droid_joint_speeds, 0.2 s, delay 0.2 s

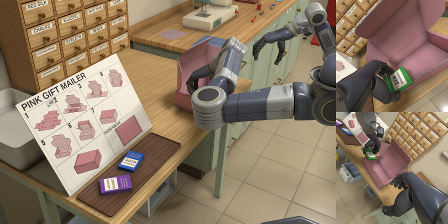R joints 72 52 -45 133 69 -100 11, 384 -237 987, 16 6 -99, 91 37 17, 66, tips 15 6 125, 21 87 126, 4 87 125, -12 88 122, -27 90 109. L joints 21 81 -82 96 48 -84 66, 527 17 910, 0 1 -100, -99 11 0, 53, tips 15 -13 125, 20 -81 125, 4 -81 125, -12 -80 121, -27 -77 109. Torso joints 497. Base. Camera 25 1050 1554, 45 -71 -54, -84 -54 0

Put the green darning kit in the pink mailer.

[-0.01, 0.03, 0.02, -0.01, 0.02, -0.01, 0.02, 0.31, 0.000, 0.000, 0.000, 0.000, 0.000, 0.000, 0.000, 0.000, 0.000, 0.000, 0.000, 0.000, 0.000, 0.000, 0.000, -0.70, 0.04, -0.03, -0.94, -0.04, 0.27, -0.08, 0.60, 0.000, 0.000, 0.000, 0.000, 0.000, 0.000, 0.000, 0.000, 0.000, 0.000, 0.000, 0.000, 0.000, 0.000, 0.000, -0.006, 0.000, 0.000, 0.00]
